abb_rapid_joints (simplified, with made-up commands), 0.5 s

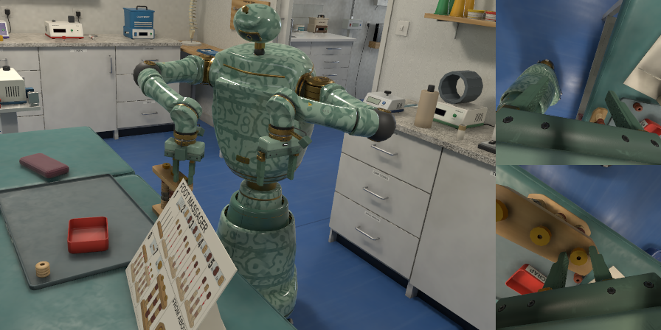R joints 106 5 -102 79 124 -95 80, 522 21 872, 1 -1 -100, -38 93 -1, 35. L joints 97 63 -75 113 135 -124 -20, 468 308 947, 0 0 -100, 92 -39 0, 95. Torso joints 238. Base. Camera 1546 873 1463, -79 -48 -37, -55 83 8
T_ROB_R: MoveAbsJ [106.2,5.0,-101.9,79.1,124.2,-95.4,80.0], v10, fine, tool0;
T_ROB_R: g_MoveTo 35.1;
T_ROB_L: MoveAbsJ [96.6,62.9,-75.3,113.3,134.7,-124.1,-19.5], v10, fine, tool0;
T_ROB_L: g_MoveTo 95.0;
Set_torso [237.5];
Set_base [0.0,0.0,0.0];

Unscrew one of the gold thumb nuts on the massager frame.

T_ROB_R: MoveAbsJ [113.2,2.8,-111.7,78.9,129.8,-85.4,133.0], v80, fine, tool0;
